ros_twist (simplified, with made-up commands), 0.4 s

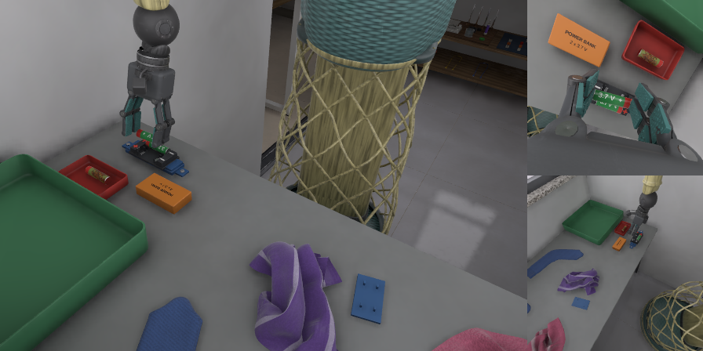R 541 -382 101, 22 -9 -97, -9 -99 7, 63. Camera 1203 76 626, -75 -21 -63, -32 95 6

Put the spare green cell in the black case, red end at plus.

twist: {linear: {x: -0.009, y: -0.030, z: -0.058}, angular: {x: 0.01, y: -0.08, z: -0.32}}
gripper: {position: 0.052}
